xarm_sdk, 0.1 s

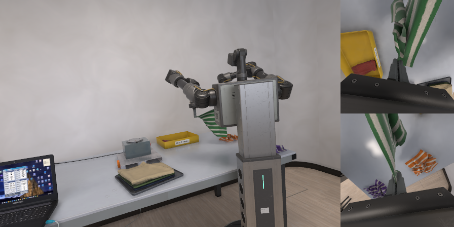R 528 21 312, 0 3 -100, 100 1 0, 2. L 529 269 292, 0 0 -100, -100 -4 0, 2. Base. Camera -1228 448 545, 99 2 -12, 1 -99 -11
right.set_servo_cartesian([528.4, 21.2, 311.8, -179.9, -1.8, 90.6])
right.set_gripper_position(15)
left.set_servo_cartesian([528.8, 269.0, 292.0, 180.0, -0.3, -87.7])
left.set_gripper_position(15)
base.move(0.0, 0.0, 0.0)

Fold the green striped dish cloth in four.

right.set_servo_cartesian([531.3, 23.1, 312.6, -180.1, -0.2, 90.1])
right.set_gripper_position(0)
left.set_servo_cartesian([530.8, 272.4, 282.8, 180.1, -0.1, -89.6])
left.set_gripper_position(0)
